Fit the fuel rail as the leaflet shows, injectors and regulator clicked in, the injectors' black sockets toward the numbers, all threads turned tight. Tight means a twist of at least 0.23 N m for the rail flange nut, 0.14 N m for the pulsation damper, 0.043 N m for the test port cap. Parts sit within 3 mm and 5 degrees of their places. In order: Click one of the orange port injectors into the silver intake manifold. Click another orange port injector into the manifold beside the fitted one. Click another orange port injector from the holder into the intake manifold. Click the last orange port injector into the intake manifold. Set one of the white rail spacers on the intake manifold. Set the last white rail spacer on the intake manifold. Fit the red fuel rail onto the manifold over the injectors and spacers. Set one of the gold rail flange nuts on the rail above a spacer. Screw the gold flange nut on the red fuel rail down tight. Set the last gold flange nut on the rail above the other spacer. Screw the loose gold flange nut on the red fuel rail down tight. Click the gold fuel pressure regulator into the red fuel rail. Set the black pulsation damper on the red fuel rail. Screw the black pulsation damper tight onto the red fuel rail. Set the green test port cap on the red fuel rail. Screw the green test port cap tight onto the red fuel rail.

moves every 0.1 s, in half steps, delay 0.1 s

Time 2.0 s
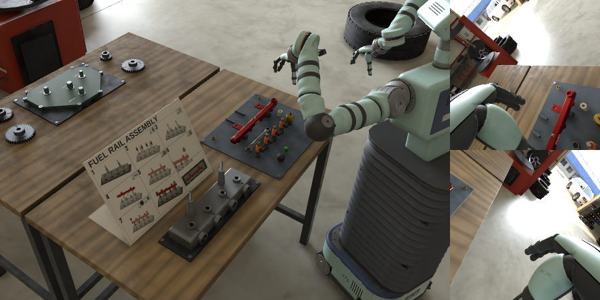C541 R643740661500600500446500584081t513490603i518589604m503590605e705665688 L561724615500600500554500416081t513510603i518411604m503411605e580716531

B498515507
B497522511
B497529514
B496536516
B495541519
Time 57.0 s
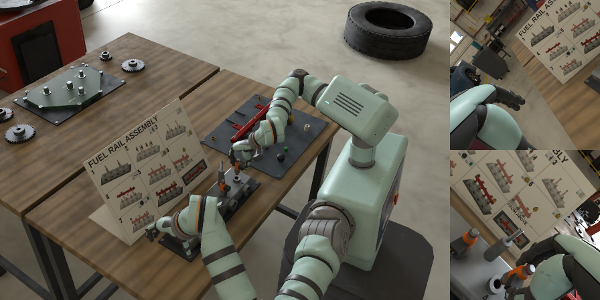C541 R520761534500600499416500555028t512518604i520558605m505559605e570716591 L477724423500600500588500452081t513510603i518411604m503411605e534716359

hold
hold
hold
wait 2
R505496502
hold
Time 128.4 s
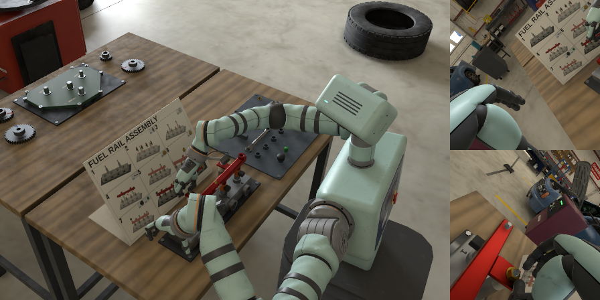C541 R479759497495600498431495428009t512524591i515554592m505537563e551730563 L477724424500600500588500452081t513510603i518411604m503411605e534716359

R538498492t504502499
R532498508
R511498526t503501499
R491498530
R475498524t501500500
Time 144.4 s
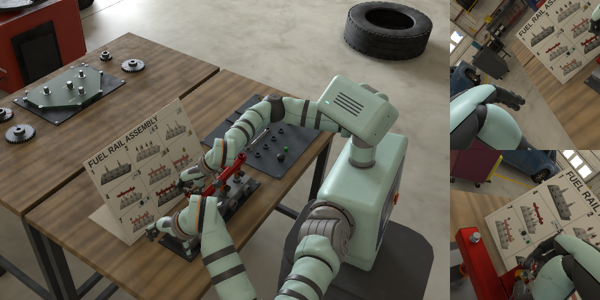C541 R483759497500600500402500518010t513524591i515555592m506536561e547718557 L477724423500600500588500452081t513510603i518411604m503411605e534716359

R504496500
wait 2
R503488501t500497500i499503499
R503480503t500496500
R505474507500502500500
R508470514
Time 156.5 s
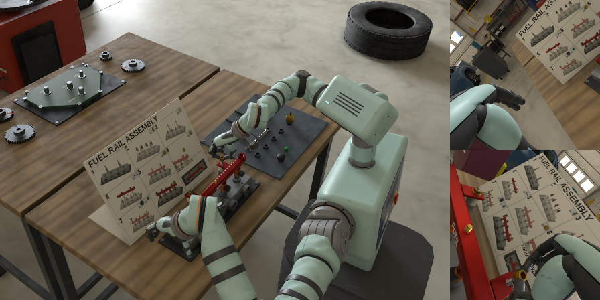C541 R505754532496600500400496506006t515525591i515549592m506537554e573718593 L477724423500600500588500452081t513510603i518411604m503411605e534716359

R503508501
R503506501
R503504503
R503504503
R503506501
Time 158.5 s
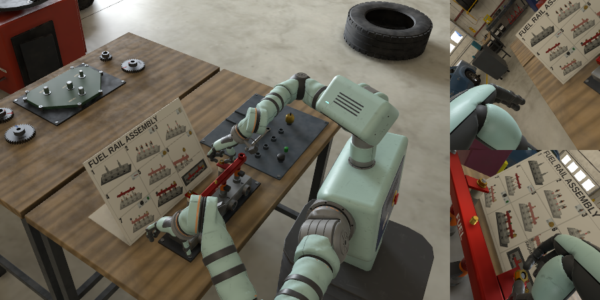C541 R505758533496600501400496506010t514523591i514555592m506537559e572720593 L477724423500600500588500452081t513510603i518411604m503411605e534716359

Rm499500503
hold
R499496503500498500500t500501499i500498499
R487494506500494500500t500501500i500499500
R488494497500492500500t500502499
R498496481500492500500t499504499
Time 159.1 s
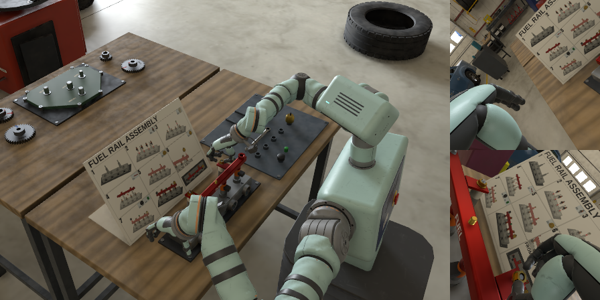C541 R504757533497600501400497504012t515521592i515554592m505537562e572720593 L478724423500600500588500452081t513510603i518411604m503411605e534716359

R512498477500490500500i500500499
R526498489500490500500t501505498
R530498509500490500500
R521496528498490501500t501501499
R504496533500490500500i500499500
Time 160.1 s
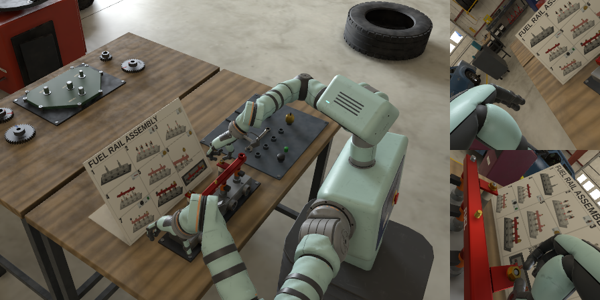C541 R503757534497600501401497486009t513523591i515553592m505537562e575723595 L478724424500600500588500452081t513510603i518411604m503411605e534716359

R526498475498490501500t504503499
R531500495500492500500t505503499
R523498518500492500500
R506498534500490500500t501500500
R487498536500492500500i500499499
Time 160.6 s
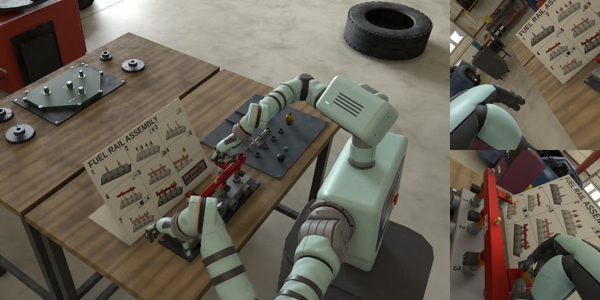C541 R508757531497600500403497477008t515526590i515555592m505537562e577723596 L477724422500600500588500452081t513510603i518411604m503411605e534716359

R474498526500492500500
R476498500498490501500i500497498
R486496473501492502500i500499500
R506496465501492502500
R527498471500490500500
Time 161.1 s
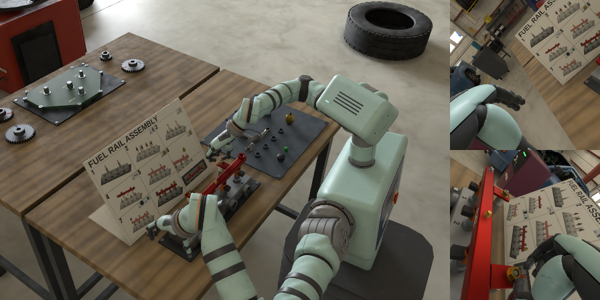C541 R503757533497600500405497468009t513524591i515554591m505537562e576724595 L477724424500600500588500452081t513510603i518411604m503411605e534716359

R533498486500490500500t504502499
R527498512500492500500t504502499
R511498530500492500500t501501500
R491498534500490500500
R476500530500492500500
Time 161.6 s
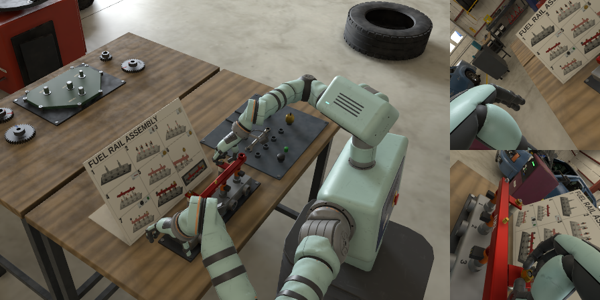C541 R508757531496600500409497459009t515525590i515556592m505537562e579725598 L477724422500600500588500452081t513510603i518411604m503411605e534716359

R473500507497492499500i500496498
R481496482500490500500i500498499
R500496465501490502500
R520496470501492502500
R536498482500490500500
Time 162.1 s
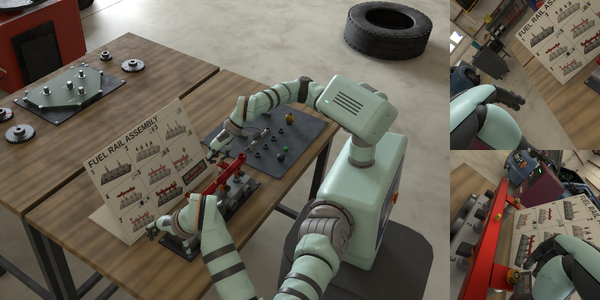C541 R503757532497600499413497451010t511523591i515554591m505537562e576726596 L477724424500600500588500452081t513510603i518411604m503411605e534716359

R533500501500490500500t505503499
R517498525500492500500t503501499
R499498533500492500500t501500499
R478498529500492500500i500499500
R468500521500492500500t499500500
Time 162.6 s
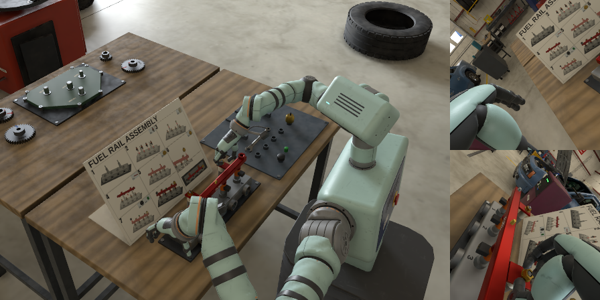C541 R508757532496600499418496443009t515525590i516556592m505537562e580727598 L478724422500600500588500452081t513510603i518411604m503411605e534716359

R474500496500492500500i499497499
R491496475500492500500
R516496467500490500500
R532496478500490500500e504510500
R537498495498490501500t504502500
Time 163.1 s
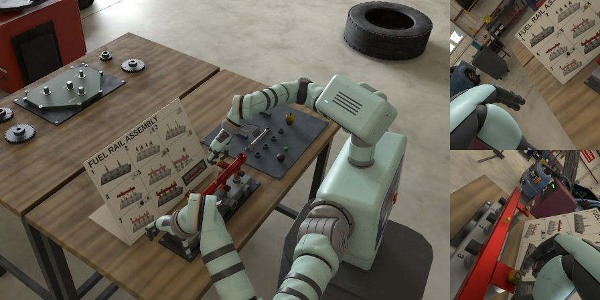C541 R504758532497600499423497437009t510523591i515554592m505537562e576727595 L477724424500600500588500452081t513510603i518411604m503411605e534716359

R524498516500492500500t504502499
R505498533500492500500t502501500
R487498530500490500500t501500500
R468500522501492502500i500498500
R468500516500494500500
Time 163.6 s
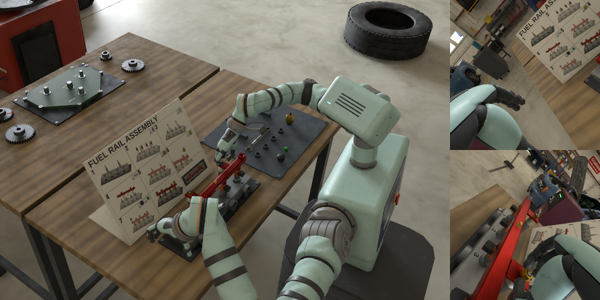C541 R508757533497600499429497429010t515525590i515558593m505537562e580729597 L478724422500600500588500452081t513510603i518411604m503411605e535716359

R485498506
hold
hold
hold
hold
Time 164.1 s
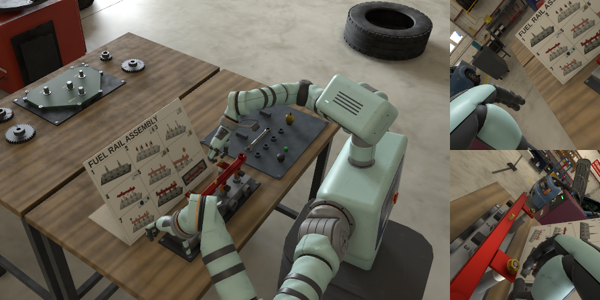C541 R503757535497600498431497427008t515525590i515554592m505537562e577729596 L477724423500600500588500452081t513510603i518411604m503411605e534716359

hold
R501500502
hold
hold
R503496501
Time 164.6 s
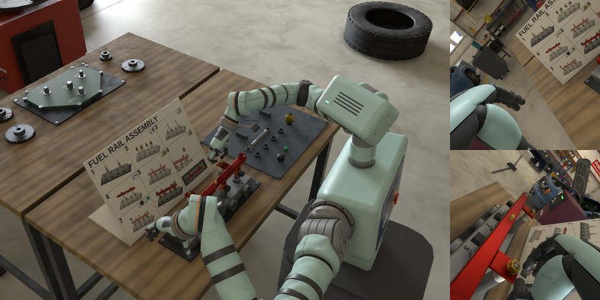C541 R503758535497600498431497427008t515525590i515554592m505537562e577729595 L477724423500600500588500452081t513510603i518411604m503411605e534716359

hold
R502498499
R502498484
R502496469
R514496472
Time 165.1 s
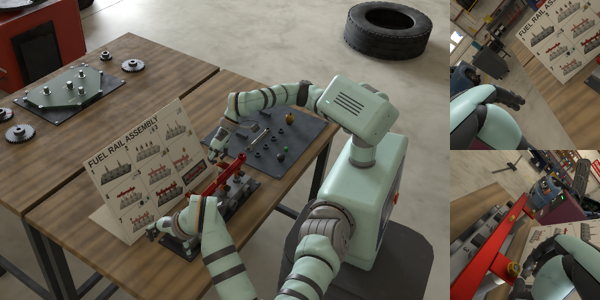C541 R503758533497600498431497427008t515525590i515554592m505537562e576729595 L477724423500600500588500452081t513510603i518411604m503411605e534716359

R531498480
R535500496t504503499
R525498513t505503499
R505498526
R485498531t501500500
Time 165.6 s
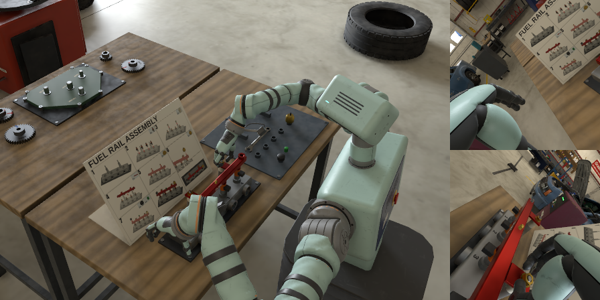C541 R508758531497600499431497427008t514525590i515554592m505537562e579729597 L478724423500600500588500452081t513510603i518411604m503411605e535716359

R471498519
R470500502t499499500
R486498482i500498499
R505496467
R525494472
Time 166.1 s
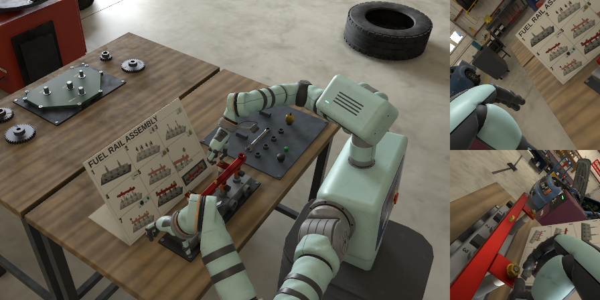C541 R502758533497600498431497427008t515525590i515554592m505537562e576729594 L477724424500600500588500452081t513510603i518411604m503411605e534716359

R537498484t504502499
R533498501t506503499
R520496520t505503499
R498498529t502501500
R479500527t501500500
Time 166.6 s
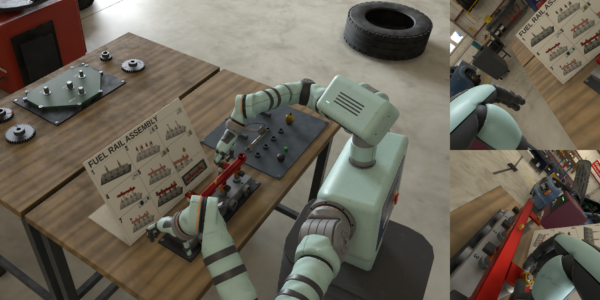C541 R508758532497600499431497427007t514525590i515554592m505537562e579729597 L478724423500600500588500452081t513510603i518411604m503411605e535716359

R467500514
R473500494
R494496476
R514494468
R531496476
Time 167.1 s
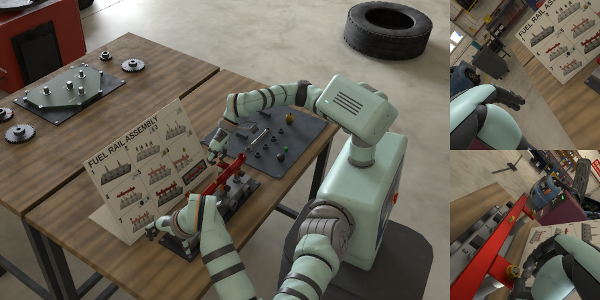C541 R502758533497600498431497428008t513524591i515554592m505537562e576729594 L477724424500600500588500452081t513510603i518411604m503411605e534716359

R539498490t504502499
R531498506t507503499
R510498524t504501499
R489500529t502500500
R471500524i500499500
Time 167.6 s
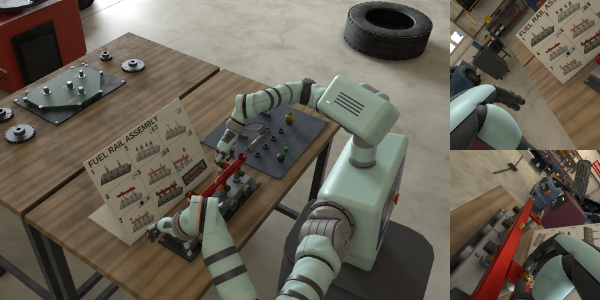C541 R508758532497600498431497427008t514526590i515555592m505537562e579728597 L478724422500600500588500452081t513510603i518411604m503411605e535716359

R468500507
R480498485i500498499
R502494471
R522494471
R536496482
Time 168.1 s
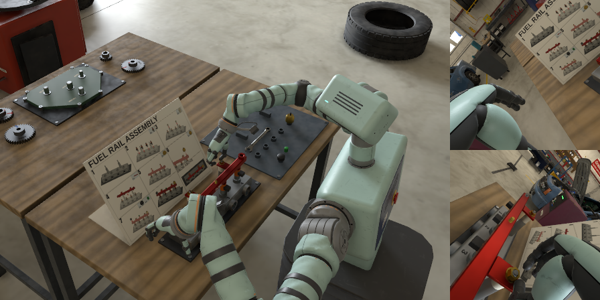C541 R502758532497600499431497428009t512523591i515554591m505537562e575728594 L477724424500600500588500452081t513510603i518411604m503411605e534716359

R538498497
R522496516t505503498
R502498530
R481500526
R468500521
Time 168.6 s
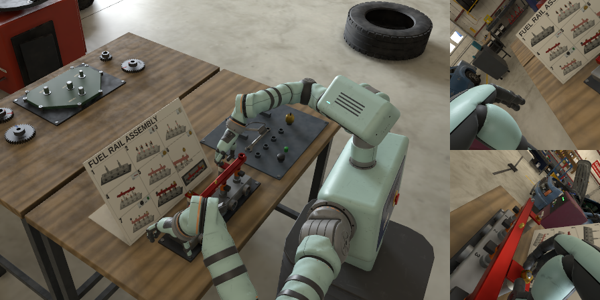C541 R508758532497600498432496427008t515525590i515555592m505537562e580728597 L478724422500600500588500452081t513510603i518411604m503411605e535716359

R471500499t500500501
R488498477i500499500
R511496469
R528496475
R536498489t503501499
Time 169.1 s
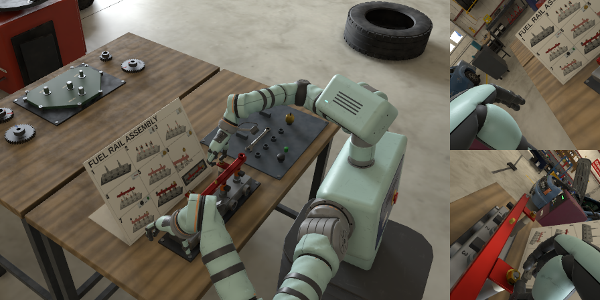C541 R503758532497600499431497428009t511524591i515554592m505537562e575728594 L477724424500600500588500452081t513510603i518411604m503411605e534716359

R535498505t508502499
R514498522t505502499
R492498532t501501500
R475500524
R469500514t499500500
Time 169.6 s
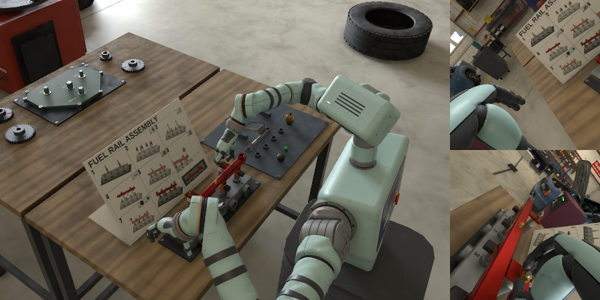C541 R507758533497600498432497427009t516525590i515557592m505537562e579728597 L478724422500600500588500452081t513510603i518411604m503411605e535716359

R480500504i500497499
Ri500499500
hold
hold
hold
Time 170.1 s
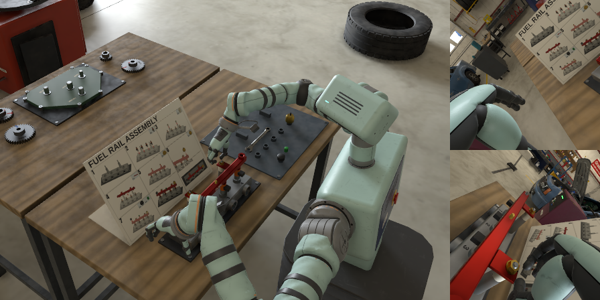C541 R503758535497600498431497427008t515525590i515554592m505537562e577728595 L477724423500600500588500452081t513510603i518411604m503411605e534716359

hold
R501498487
R502496471
R514496472e493508494
R530498478
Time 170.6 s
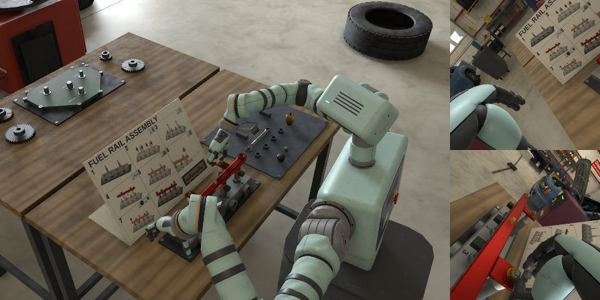C541 R502758532497600499431497428009t513524591i515554592m505537562e575728594 L477724423500600500588500452081t513510603i518411604m503411605e534716359

R536498493t504502499
R532498508t507502499
R512498523t504501500
R491498530t502500500
R475498522
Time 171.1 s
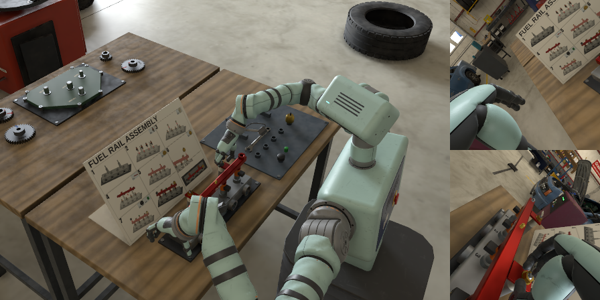C541 R508758532497600498431497427008t514525590i515554592m505537562e579729597 L478724423500600500588500452081t513510603i518411604m503411605e535716359

R464500513
R476500491i500497499
R496496471
R518494471
R532496478t501501500i499500500
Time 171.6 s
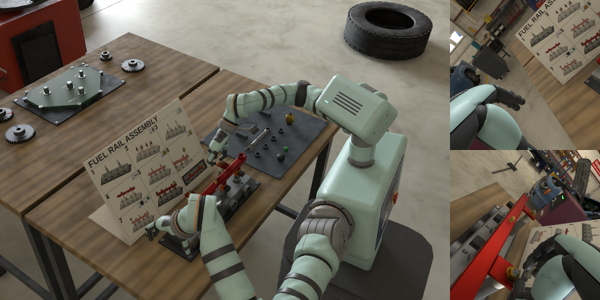C541 R502758532497600498431497428009t514524591i515554592m505537562e575729594 L477724424500600500588500452081t513510603i518411604m503411605e534716359

R536498493t504502500i499500500
R533498510t505503499i500501500
R510498524t503502500i500500499
R489500531t501500500
R475498522i500499500
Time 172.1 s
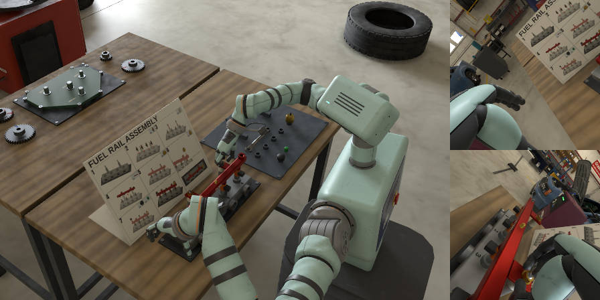C541 R508758532497600498431497427008t514525591i515555592m505537562e579729597 L478724423500600500588500452081t513510603i518411604m503411605e535716359

R468498512
R478498490i500497500
R496496471
R517496469
R532496478
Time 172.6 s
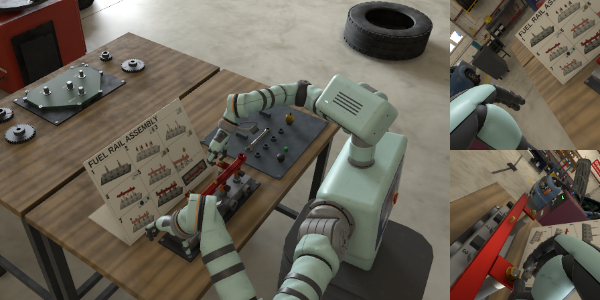C541 R502758532497600499431497428009t513524591i515554592m505537562e575729594 L477724424500600500588500452081t513510603i518411604m503411605e534716359

R537498495t504502499
R531498511t506503499
R509498525t504502499
R489500531t502501500
R475500522
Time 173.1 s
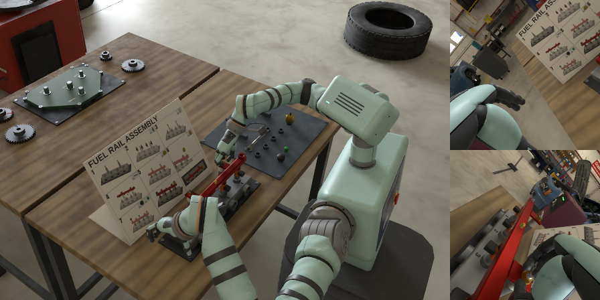C541 R508758532497600498431497427008t514525590i515554592m505537562e579729597 L478724423500600500588500452081t513510603i518411604m503411605e535716359

R466500513
R479498492i500497499
R497496473i500499499
R517494469
R532496478
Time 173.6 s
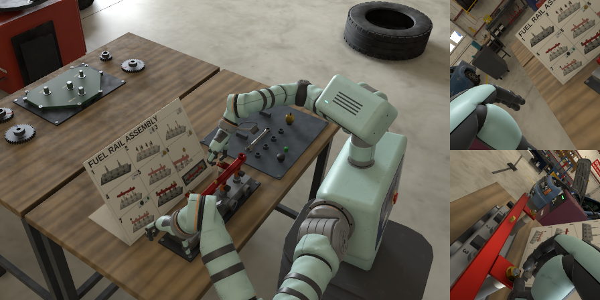C541 R502758532497600499431497428008t514524591i515554592m505537562e575728594 L477724424500600500588500452081t513510603i518411604m503411605e534716359

R536498493t504502499
R534498507t509502499
R512496523
R489498531t502500500
R475500522i500499500
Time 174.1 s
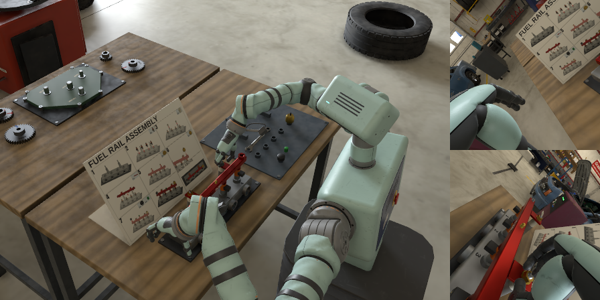C541 R508758532497600498431497427008t515525590i515555592m505537562e579728597 L478724423500600500588500452081t513510603i518411604m503411605e535716359

R468502516t499500500i500496499
R481500506
hold
R505494496
hold
